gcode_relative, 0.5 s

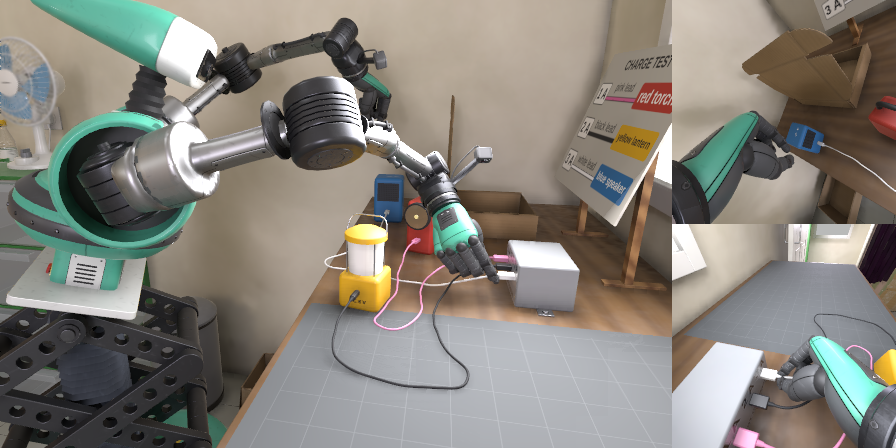R 652 -322 45, 49 -32 -81, -57 -82 -2, 0, tips 12 42 123, 16 52 126, 6 43 69, -10 40 61, -21 39 56. L 599 85 252, -3 20 -98, -93 -36 -5, 0, tips 15 -38 124, 17 -57 125, 6 -43 74, -10 -40 66, -22 -39 59. Base. Camera 182 -910 351, 30 91 -29, 95 -32 -1

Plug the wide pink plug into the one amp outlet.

T1 G91 G1 X2.7 Y-0.5 Z3.6 A-0.4 B0.0 C-1.4 S0.0
T1 M100 (middle) 0.0 0.1 -5.7
T1 M100 (ring) 0.2 0.7 -3.6
T1 M100 (little) -0.9 0.6 -2.8
T2 G91 G1 X0.0 Y0.0 Z0.0 A0.0 B0.0 C0.0 S0.3
